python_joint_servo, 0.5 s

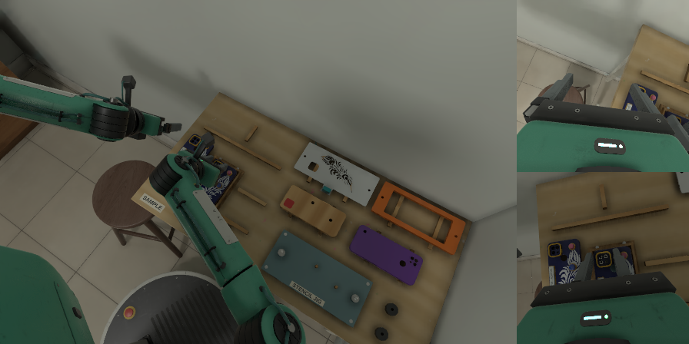R joints 47 -17 -90 77 12 -79 -110, 460 310 41, 55 25 -80, 42 -91 1, 38. L joints -43 74 7 131 19 -67 -89, 387 502 70, 45 35 -82, 61 -79 0, 110. Torso joints 703. Base. Camera 365 -61 804, 21 34 -91, 84 -55 -1
right.servo_j([0.816, -0.293, -1.565, 1.341, 0.207, -1.379, -1.922])
right.gripper.move(0.038)
left.servo_j([-0.751, 1.298, 0.122, 2.282, 0.323, -1.178, -1.558])
left.gripper.move(0.110)
torso.move(0.703)
base.move(0.000, 0.000, 0.000)

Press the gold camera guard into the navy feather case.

right.servo_j([0.819, -0.293, -1.564, 1.347, 0.206, -1.386, -1.921])
